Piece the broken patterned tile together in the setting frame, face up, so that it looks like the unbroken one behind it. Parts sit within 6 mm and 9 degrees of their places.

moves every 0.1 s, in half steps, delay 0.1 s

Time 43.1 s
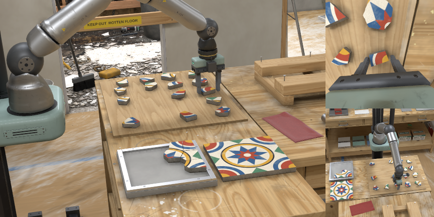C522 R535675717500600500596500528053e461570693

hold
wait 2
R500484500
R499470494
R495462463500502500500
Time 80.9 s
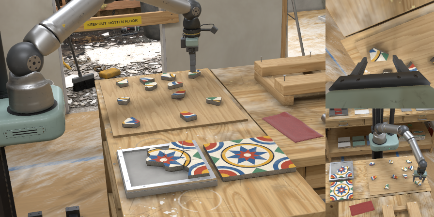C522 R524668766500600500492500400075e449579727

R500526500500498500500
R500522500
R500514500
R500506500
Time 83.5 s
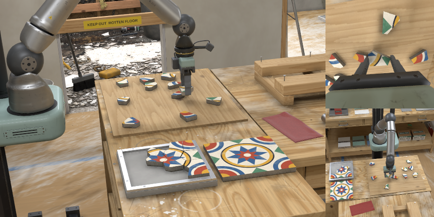C522 R513666694500600500516500401061e443550692

R482498372498488500500
R481498374500488500500
R482498372500488500500
R482496372500486500500
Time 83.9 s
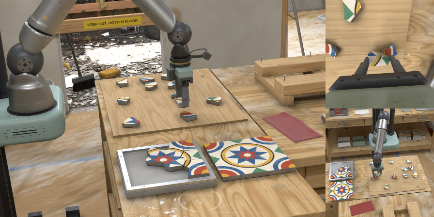C522 R509665665500600500525500403061e442547678

R481498374500486500500
R481498374498488500500
R482498372498488500500
R482498372500488500500
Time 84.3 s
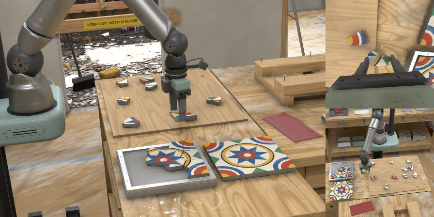C522 R505665637500600500535500406061e442546664

R482498372500488500500e506516442
R481496374500488500500
R481498374498488500500
R482498370498486500500
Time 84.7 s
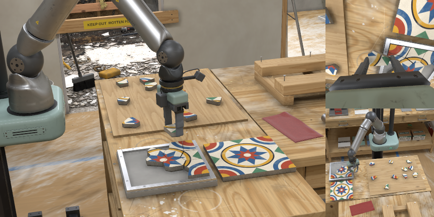C522 R501665612500600500543500410061e443550650

R481498374500486500500
R481498376500488500500
R482498380498490500500
R484502395498492500500
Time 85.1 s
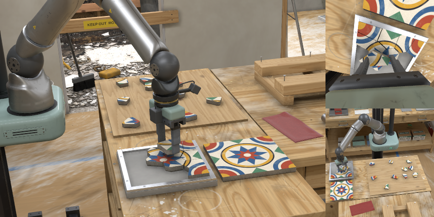C522 R496664581500600500553500415061e443556635

R488504415
R492506442500498500500
R497508467
R498506488
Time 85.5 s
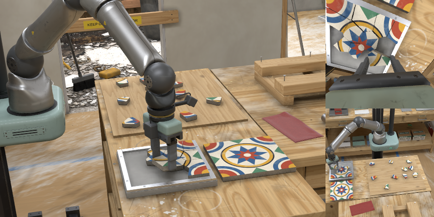C522 R493665561500600500556500417061e443563623

hold
hold
hold
hold
R500506502
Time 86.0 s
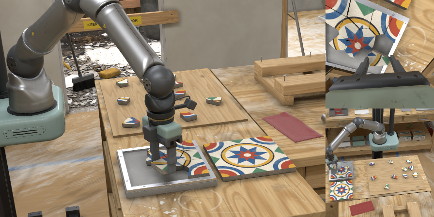C522 R493666560500600500556500417061e443564622

R500514502
R500516502
R500514500
R500512502
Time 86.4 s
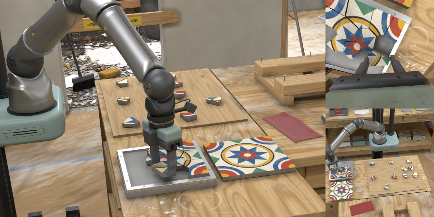C522 R493668560500600500556500417061e444565622

R500510502
R500510502
R500510500
R500508500
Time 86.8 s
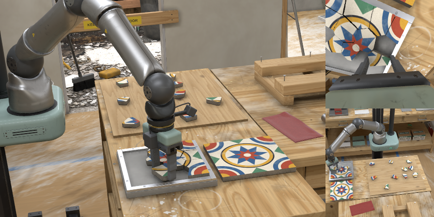C522 R493671560500600500556500417061e444566621

R500506498
hold
hold
hold
R500500500500500500510
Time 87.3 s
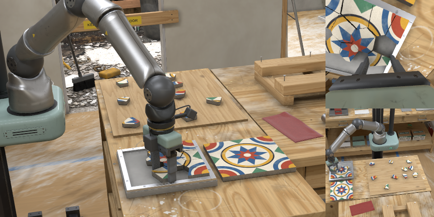C522 R493672560500600500556500417061e444567621

R500500500500500500505
hold
hold
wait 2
R500486500
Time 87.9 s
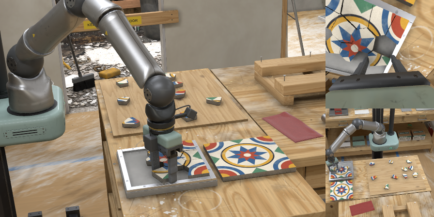C522 R493672560500600500556500417066e444567621

R501472506500500500496
R497464538
R494466572
R492478600500498500500
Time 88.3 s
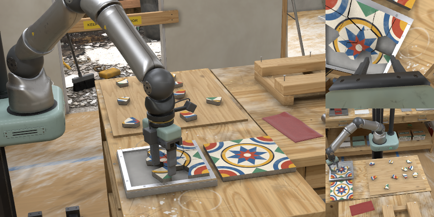C522 R493668562500600500556500417062e443563624

R490492616e486446571
R489498622500496500500e486452573
R489498622
R487500619
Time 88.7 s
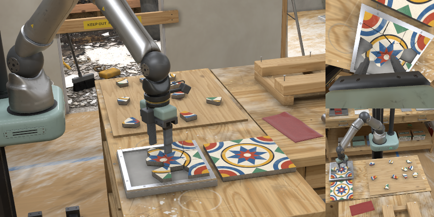C522 R491664588500600499558499418062e439551639

R489500622502498500500
R489500624502496502500
R489500622500496502500
R491500622
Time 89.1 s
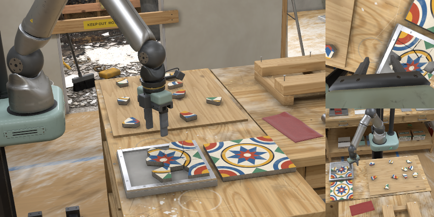C522 R488664612501600500559499419062e434543652

R489498622500498500500
R489500622502496500500
R489500622502496500500
R489500620
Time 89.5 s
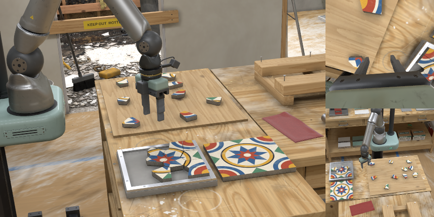C522 R486664642500600499561499421062e429538664

R489500622500498500500
R489500622500496500500
R491500622
R489500620502498500500
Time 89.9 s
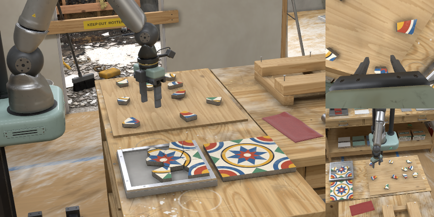C522 R484664666500600499562499422062e425536674

R489500622502496500500
R489500622
R491500622500498500500
R489500622500496500500
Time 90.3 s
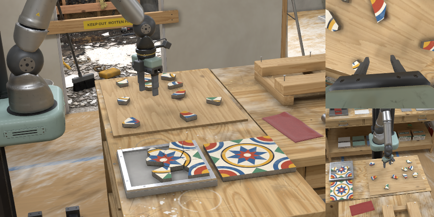C522 R481664696500600500564499423062e424536684

R489500622e500512555
R489500622502498500500e500514557
R489500622502496500500
R492502618
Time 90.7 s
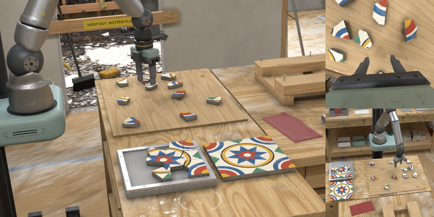C522 R479664720500600499566499424062e424539696

R490504612500498500500
R490508598500498500500
R493512578
R497514548
